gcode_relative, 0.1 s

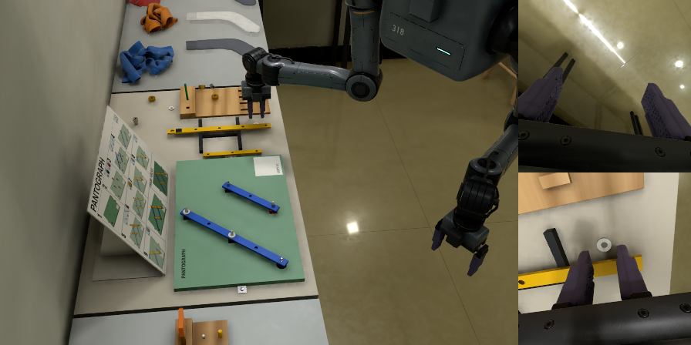R 162 -535 51, 0 1 -100, -81 58 0, 30. L 242 308 128, 0 0 -100, 0 100 0, 94. Base. Camera 1179 676 1220, -48 -56 -67, -76 65 0

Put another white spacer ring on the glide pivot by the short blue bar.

G4 P0
